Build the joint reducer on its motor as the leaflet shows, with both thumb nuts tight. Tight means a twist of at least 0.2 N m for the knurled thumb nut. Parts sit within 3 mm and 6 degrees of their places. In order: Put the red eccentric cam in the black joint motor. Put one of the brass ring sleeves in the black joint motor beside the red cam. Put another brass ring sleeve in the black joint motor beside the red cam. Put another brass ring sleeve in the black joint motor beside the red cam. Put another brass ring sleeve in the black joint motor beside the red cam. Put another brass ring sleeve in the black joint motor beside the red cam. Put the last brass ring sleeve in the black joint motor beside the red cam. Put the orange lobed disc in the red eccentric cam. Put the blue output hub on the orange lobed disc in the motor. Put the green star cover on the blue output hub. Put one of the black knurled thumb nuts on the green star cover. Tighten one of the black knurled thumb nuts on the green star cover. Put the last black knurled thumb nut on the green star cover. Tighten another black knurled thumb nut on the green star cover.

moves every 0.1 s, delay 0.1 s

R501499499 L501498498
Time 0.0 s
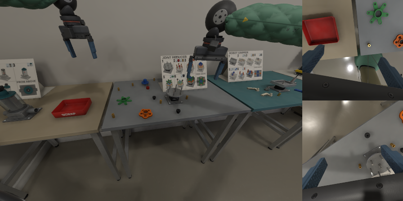C535 R560548363500600500402500517110e666512297 L416531386500600500599500483110e340480284

B502503500
B509512500
B517523500
B523531500
L495503503 B528537500
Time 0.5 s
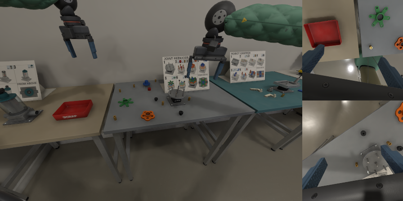C535 R559548364500600500402500517110e664512299 L415531387500600500599500483110e339480285

B530540500
B529539500
B525535500
B519527501
B513517501
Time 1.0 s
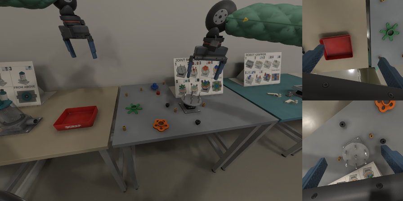C535 R561548362500600500402500517110e667512295 L416531385500600500599500483110e342480282

hold
hold
hold
hold
hold
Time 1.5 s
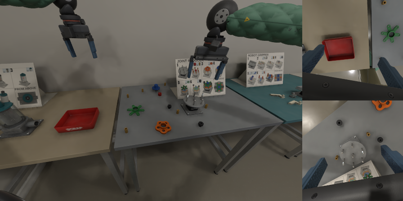C535 R560548363500600500402500517110e665512297 L416530386500600500599500483110e340480284

hold
hold
hold
R500500501500501500460 L499497495
R495504508500503500460 L493498493500499500500
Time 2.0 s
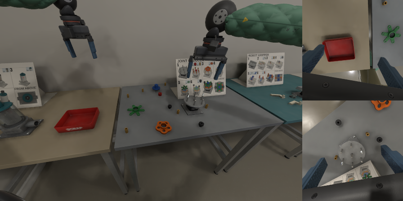C535 R560548363500600500402500518110e665512298 L415531386500600500599500483110e340481283

R488511517500506500460 L483499489500497500500
R484517524500508500460 L475499485500496500500
R481522530500510500470 L471498481500495500500
R479525533501511500500e476506530 L472499480500495500500
R479527535501511500500e473506531 L476498482500496501500
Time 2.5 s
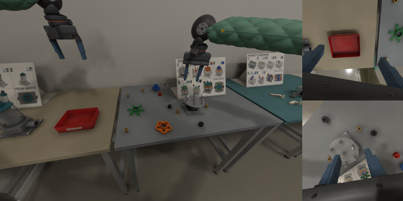C535 R550559378500600499406501534048e656514310 L402531378501600500600499490110e330491274

R480525535501511500500 L482498486500497501500
R480526535501512501500 L489498490
R479526535501512501500 L493498493500499501500
R479526535501512500500
R478526535501512500500e467511529
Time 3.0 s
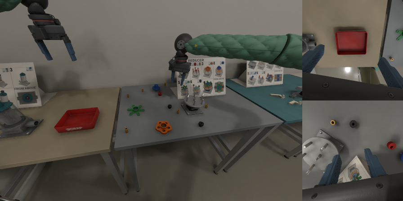C535 R538574398500600499416501554048e641519325 L396531373500600500600501494110e326496269

R478525534501511500500e466512528
R478526535501511500500e464514528
R479525535501512500500
R479525535501512501500
R481524532501511501500 L501498498
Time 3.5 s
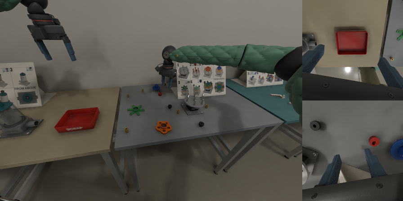C535 R526589417500600499430501571048e624525337 L396531373499600500600501494110e327496269

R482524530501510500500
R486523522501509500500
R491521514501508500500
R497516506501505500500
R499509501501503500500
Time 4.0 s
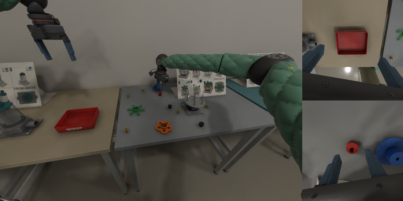C535 R519602428500600499441501581048e613532344 L396531373499600500600501494110e327496268

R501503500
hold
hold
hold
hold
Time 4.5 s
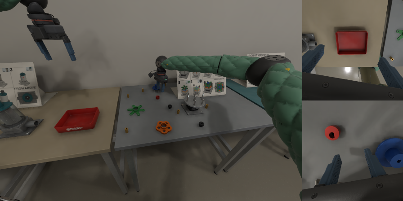C535 R519603429500600500443500582048e613533344 L396531373499600500600501494110e327496269

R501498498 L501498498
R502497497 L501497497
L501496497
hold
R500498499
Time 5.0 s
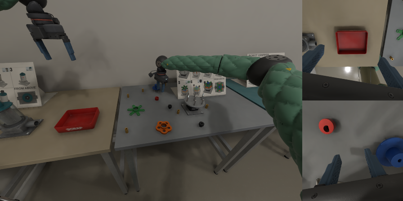C535 R519602428500600500443500582048e614533344 L396530373499600500600501494110e327496268

hold
hold
R499498495500499500500
R497497490500497501500
R493497481500494501500e499499500
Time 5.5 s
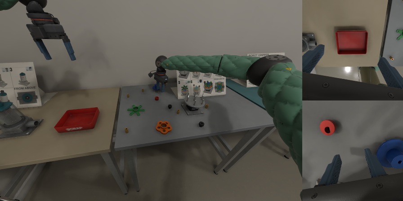C535 R518602426500600500441500581048e614533344 L396531373500600500600501494110e327496268

R489499471500492500500
R487499469500492500500
R489499472500493500500
R493500481500495500500
R495501487500496500500
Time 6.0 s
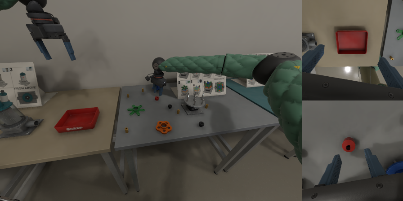C535 R512602413500600500431500572048e617530342 L396530373500600500600500494110e327496269

hold
R500499497
hold
hold
R501502499
R501508499
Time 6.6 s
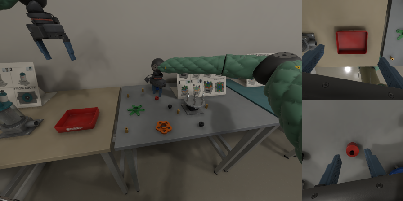C535 R512603411500600500429500571048e617531342 L396530373499600500600501494110e327496269

R501514499
R501516499
R501513499
R501508498
hold
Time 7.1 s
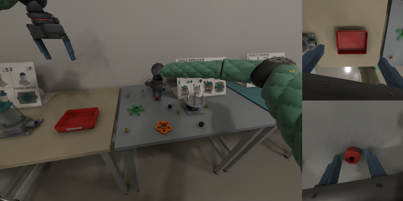C535 R512611411500600500429500571048e617535343 L396530373499600500600501494110e327496268

R501499499
R501498499500500500460
R501499499500500500460
R500499499500500500460
R500499499500500500465
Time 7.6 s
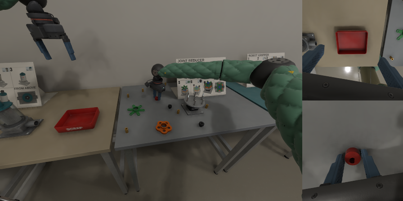C535 R512611411500600500429500571029e617535343 L396530373499600500600501494110e327496269

R501498499
hold
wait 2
R501493499500504500500
R501488499500508500500
R500484499501513500500
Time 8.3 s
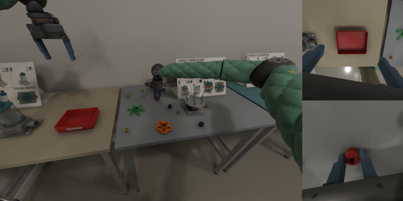C535 R512610411500600500432500574028e617534343 L396530373499600500600501494110e327496268

R501483498500517500500e494491501
R502483498500518501500
R502483498500518501500
R503485498500518500500
R504486497500518500500
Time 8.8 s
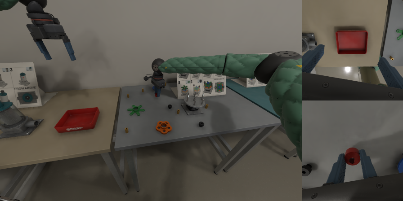C535 R512602411499600500460500592028e617528341 L396531373499600500600501494110e327496269

R505486496500518500500
R507487496500518500500
R508488496500518500500
R508489495500518500500e500493498
R509490495500518500500e501492497
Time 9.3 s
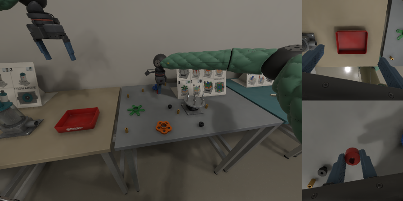C535 R515595410500600500494500600028e620522339 L396531373499600500600501494110e327496269

R510491494500518500500
R512492494500518500500
R513492493500518500500
R514493492500518500500
R515494492500518500500
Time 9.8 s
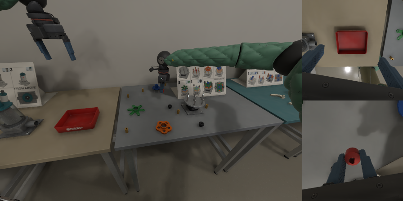C535 R521591407500600500528500596028e626518335 L396530373499600500600501494110e327496269

R515495492500518500500
R515495492500518500500
R515495492500519500500e505494495
R515495493500518500500
R515495492500518500500
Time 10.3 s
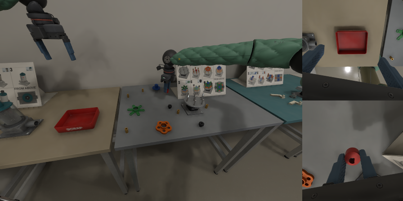C535 R529589403500600500560500580028e632514329 L396531373499600500600501494110e326496269

R515495492500518500500
R515494492500518500500
R515495492500518500500
R515495492500518500500
R514494492500518500500
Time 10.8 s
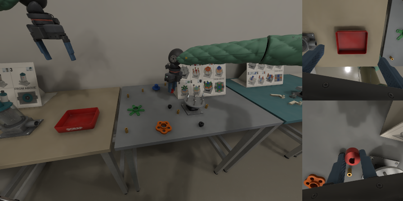C535 R537588400500600500584500554028e638511324 L396531373499600500600501494110e326496269

R515494492500519500500e505494493
R515495492500518500500e505494493
R515495492500518500500e506496494
R516495492500518500500e506497494
R515495492500518500500e505497494
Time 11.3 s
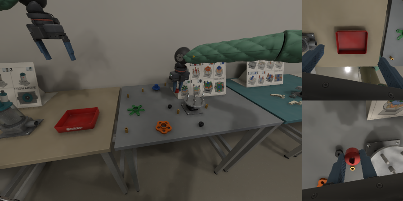C535 R545586396500600500598500521028e644507318 L396531373500600500600501494110e326496269

R515495492500518500500e505498494
R515494493500518500500e506497493
R515495492500519500500e506497493
R515495492500518500500e505497494
R515495492500518500500e506497493
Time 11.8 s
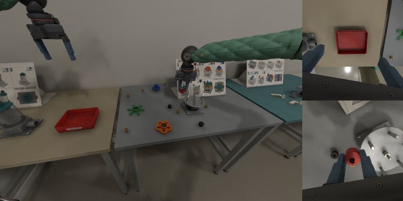C535 R554583392500600500598500483028e649503311 L396531373500600500600500494110e326496269

R515495492500518500500e506498493
R515495492500518500500e505497493
R515495492499518500500e505497493
R515495492499518500500e505497493
R515495492500518500500
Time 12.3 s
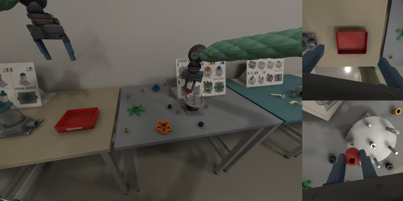C535 R561581389500600500588500453028e654501305 L396531373500600500600501494110e326496269

R515494492500518500500
R515495492500518500500
R514497493500518500500
R512498494500518500500
R510501494500518500500
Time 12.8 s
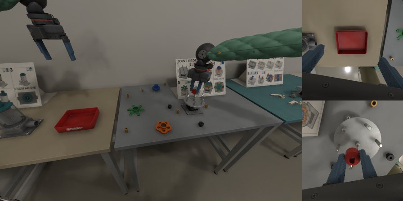C535 R569580386500600500566500425028e658499299 L396531373500600500600501494110e326496269

R507504496500515500500e499498500
R504504498500510500500
R501501498500506500500
R501500498
hold
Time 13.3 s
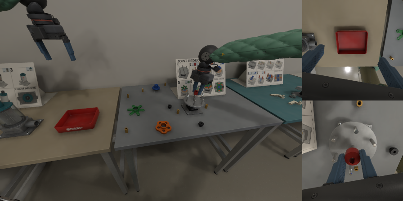C535 R571582385500600500549500413028e658498297 L396531373500600500600500494110e326496269

hold
hold
R501500499501501500500
R501503499501503500500
R501504498500504500500
R500504498500503500500
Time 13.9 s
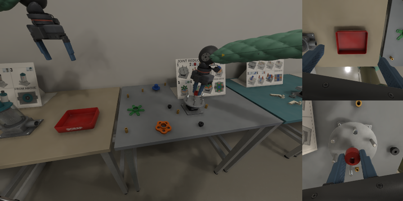C535 R571583385500600500546500411028e659498297 L396531373499600500600501494110e326496269

R500504498
R501504499
R501504499
R501504499500501500500
R501505498
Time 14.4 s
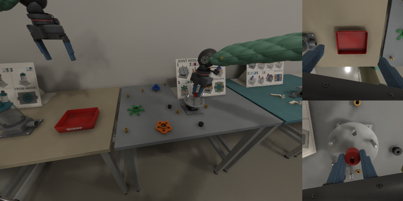C535 R571586384500600500545500411028e659499298 L396531373499600500600501494110e326496269

R501505498
R501504499
R501504499
R500504499
R500504499
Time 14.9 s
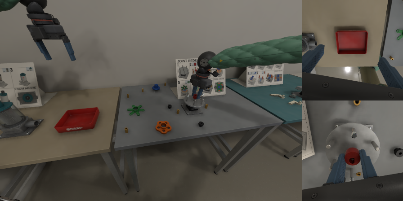C535 R571589384500600500544500410028e659500299 L396531373499600500600501494110e326496269

R501504499
R501504499
R501504499
R501504499
R501504499
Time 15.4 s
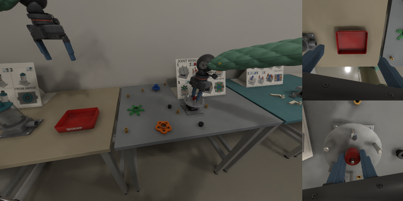C535 R571592384500600500544500410028e659502300 L396531373499600500600501494110e326496269

R501503499
hold
R501500499
hold
hold
R501500499500500500510
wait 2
